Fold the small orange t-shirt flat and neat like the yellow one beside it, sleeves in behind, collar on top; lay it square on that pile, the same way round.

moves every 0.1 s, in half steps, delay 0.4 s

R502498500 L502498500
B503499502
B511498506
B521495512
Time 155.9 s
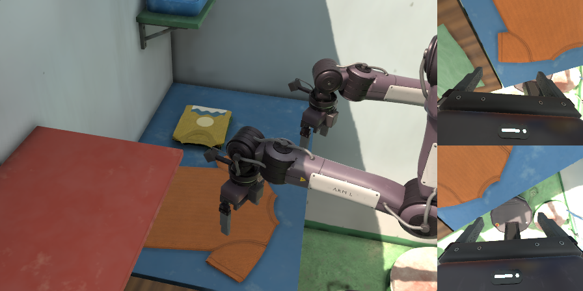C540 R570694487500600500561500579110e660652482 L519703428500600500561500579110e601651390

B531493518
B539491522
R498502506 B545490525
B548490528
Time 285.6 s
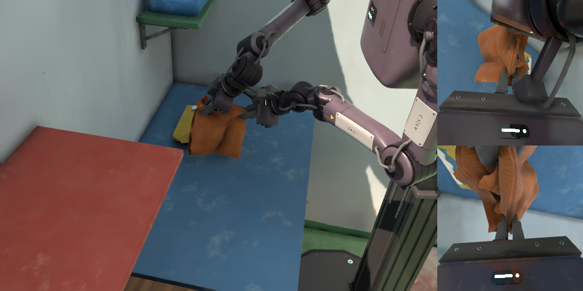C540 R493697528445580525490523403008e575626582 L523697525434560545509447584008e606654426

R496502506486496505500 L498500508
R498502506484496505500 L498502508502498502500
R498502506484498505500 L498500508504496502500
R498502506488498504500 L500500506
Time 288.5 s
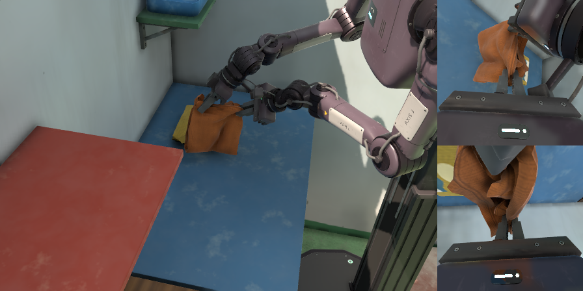C540 R491698533438579499495495400007e606644570 L520698531431558544505444583008e601654431

hold
hold
hold
hold
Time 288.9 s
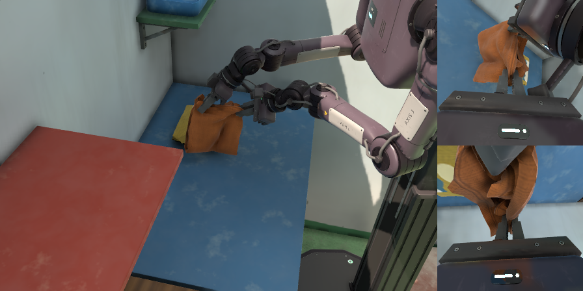C540 R491699533438579499495495400007e613651554 L520699531431558544505444583008e601654431

hold
L502498496502498500500
hold
L504498498
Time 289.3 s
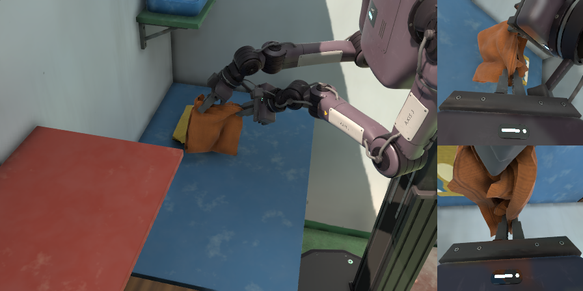C540 R491699533438578500495495400007e614652549 L520699531431558544505444583008e601654432

hold
hold
hold
hold
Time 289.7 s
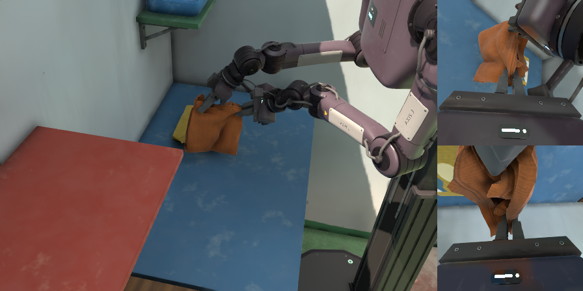C540 R491698533438578500495495400007e614652549 L520699531431558543504444582008e601654432

hold
hold
hold
hold
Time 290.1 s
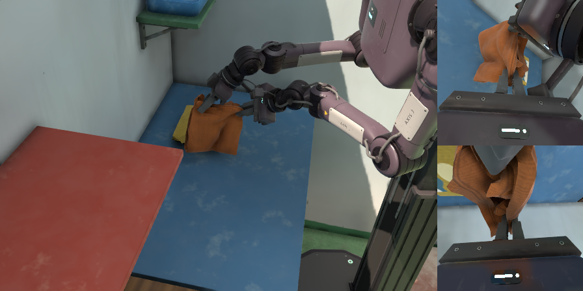C540 R491698533438578500495495400007e614652549 L520699531431558543504444582008e601654432

hold
hold
hold
Le482500493
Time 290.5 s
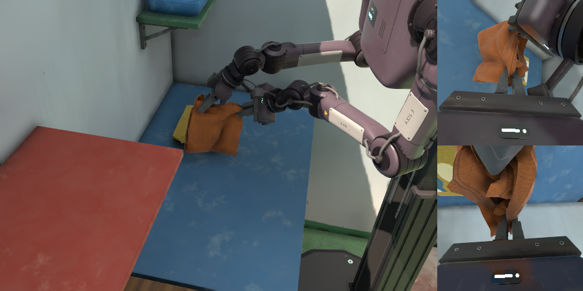C540 R491698533438578500495495400007e614652549 L520699531431558543504444582008e601654432

Le463500483
Le457498482
Le463498485
hold
hold
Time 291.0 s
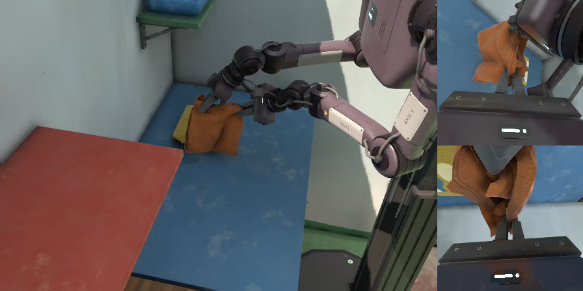C540 R491698533438578500495495400007e614652549 L520698531431558543504444582008e600654431

hold
hold
B501499499
B501498498
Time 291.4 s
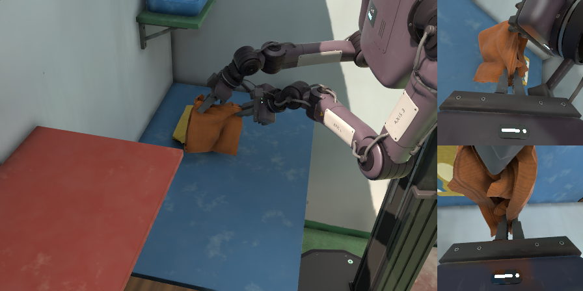C540 R490699533438578500495495400007e614652549 L520699531431558543504444583008e593653428

R500500498 B502497498
B502496497
B503494496
B503493495
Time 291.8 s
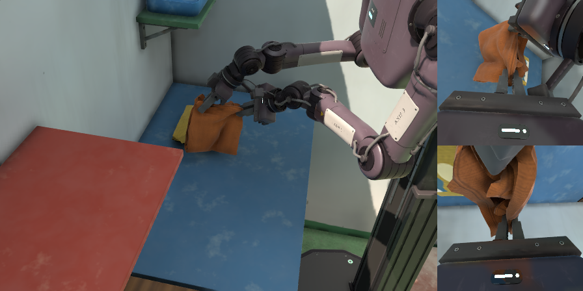C540 R491698533438578500494495400007e614652550 L520698531431558544505444582008e592653428

B504493495
B504492495
B505491494
B505490493
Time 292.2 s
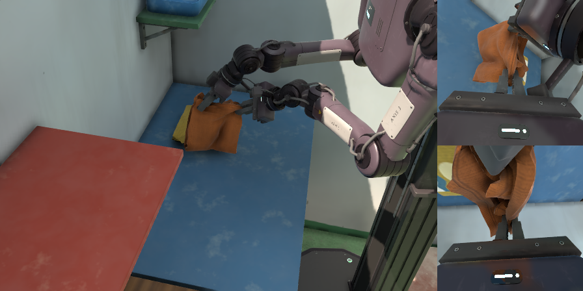C540 R490699537438578500493495400007e613652552 L520699535432558544505444582008e591653431

B506490492
B506489492
B506488491
B507487491
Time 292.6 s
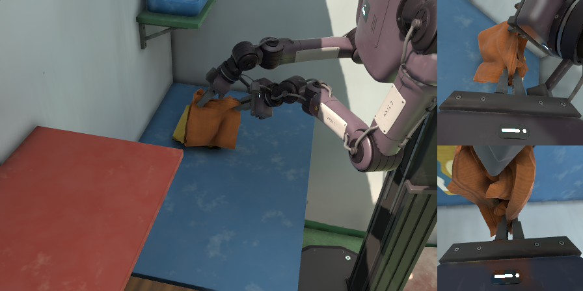C540 R489699543438578502492495400007e613652556 L519698540433558545507444582008e588653436

B507487491
B507487490
B507487490
B508486490
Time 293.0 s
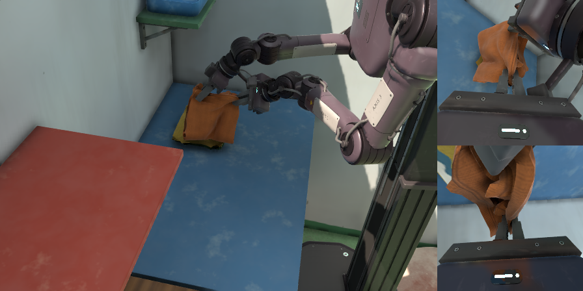C540 R489699551438578503489495401007e612652562 L518699548434558547509444582008e584653442

B508485490
B508485489
B508485489
B508485489
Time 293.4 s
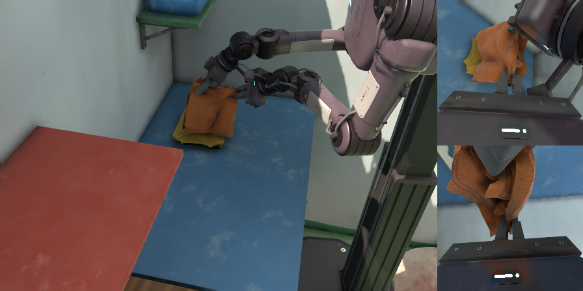C540 R488699560438578505486495401007e612652566 L517699556435558549511444582008e581653447

B507486490
B507486490
B508486490
B508486490
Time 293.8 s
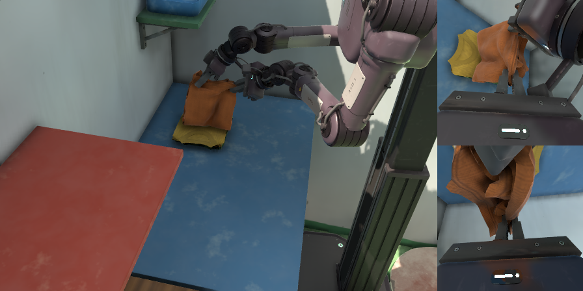C540 R487699571438578507483495402007e611652573 L516699566437558551514444581008e577653455

B507486490
B507486490
B507487490
B507488491
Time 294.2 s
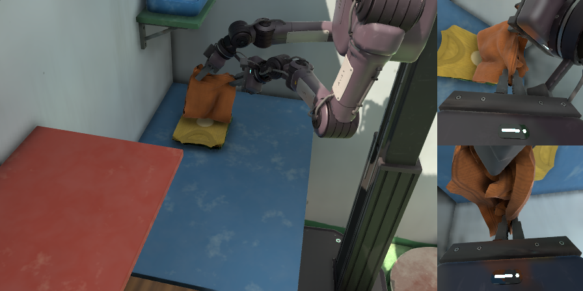C540 R487698582439578509480495402007e611652580 L516698576438558553516444581008e573653463

B506489492
B506489492
B505489492
B505490493
